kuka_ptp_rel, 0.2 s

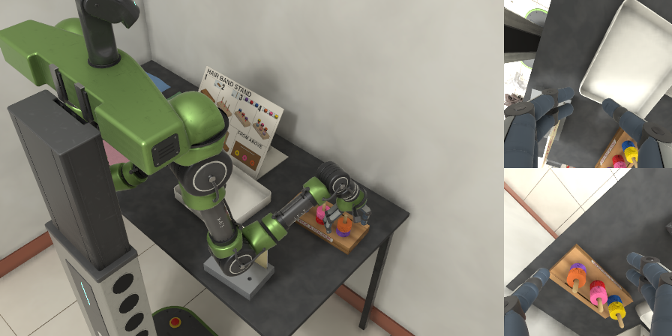R joints 15 5 111 -10 -78 -161, 528 -353 965, 2 5 -100, -82 57 1, 98, tips 0 -59 146, 12 57 147, -12 57 147. L joints -47 -14 138 -38 -102 -128, 321 62 1002, 0 1 -100, 94 35 0, 35, tips 0 27 145, 12 -26 146, -12 -26 146. Torso joints 698. Base. Camera -432 -899 2214, 51 51 -69, 70 -71 0

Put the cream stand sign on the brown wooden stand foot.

R: PTP_REL {A1 2.24, A2 2.80, A3 -3.56, A4 -1.21, A5 0.38, A6 -0.05}
R: GRIP(107.5)
R: SET_thumb({thumb_x 0.0, thumb_y -3.1, thumb_z -0.1})
R: SET_index({index_x 0.0, index_y 3.5, index_z 0.1})
R: SET_middle({middle_x 0.0, middle_y 2.9, middle_z 0.1})
L: PTP_REL {A1 -4.42, A2 3.48, A3 -3.04, A4 -0.41, A5 -1.37, A6 0.93}
L: GRIP(36.1)
L: SET_thumb({thumb_x 0.0, thumb_y 2.2, thumb_z 0.9})
L: SET_index({index_x 0.0, index_y -2.2, index_z 0.8})
L: SET_middle({middle_x 0.0, middle_y -2.2, middle_z 0.8})
